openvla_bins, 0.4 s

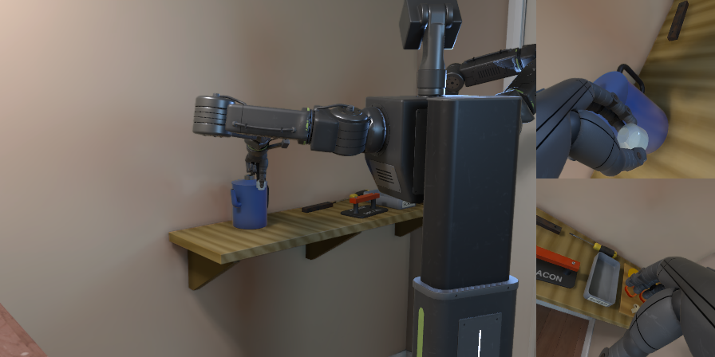R 521 -149 1928, 0 98 18, -34 -16 93, 81, tips 13 -10 103, 18 89 104, 3 90 105, -11 90 102, -24 88 86. L -20 13 1799, 1 98 18, 6 18 -98, 23, tips 13 -22 104, 20 -57 105, 5 -57 105, -8 -34 48, -18 -34 44. Base. Camera 490, 0 -98 -18

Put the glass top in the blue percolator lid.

128 128 128 128 128 128 255 128 128 128 128 128 128 128 128 128 128 128 128 128 128 128 109 98 172 127 128 129 25 128 128 128 128 128 128 128 128 128 128 127 127 128 127 127 128 128 128
